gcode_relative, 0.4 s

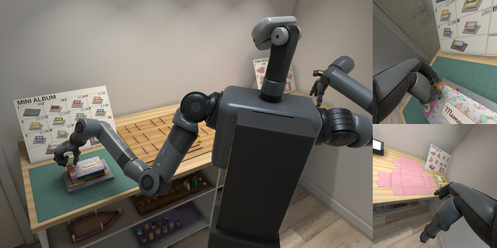R 538 -282 338, 0 0 -100, 100 0 0, 96, tips 17 -13 122, 29 106 123, 6 107 125, -18 107 121. L 52 738 86, 1 0 -100, 23 -97 0, 24, tips 17 -26 123, 25 -67 125, 6 -67 125, -13 -40 67. Base. Camera -700 115 847, 84 15 -52, 21 -97 7

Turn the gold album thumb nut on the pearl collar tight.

T2 G91 G1 X-1.0 Y1.0 Z0.6 A-0.4 B-0.2 C48.2 S22.1
T2 M100 (thumb) 0.0 -2.4 0.0
T2 M100 (index) -0.3 2.9 0.0
T2 M100 (middle) 0.0 2.0 0.0
